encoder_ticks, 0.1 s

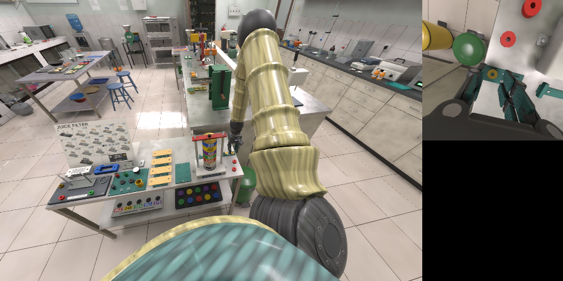R joints 128 32 -25 108 9 -14 -18, 530 -621 50, -1 0 -100, 51 86 0, 36. Torso joints 711. Base. Head -41 44. Camera 113 -55 803, 55 -47 -70, -65 -76 0
3506,2411,1758,3276,2149,1883,1843,36,711,0,0,2048,1585,2549

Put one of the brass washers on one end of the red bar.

3503,2414,1759,3274,2148,1884,1842,36,711,0,0,2048,1585,2549
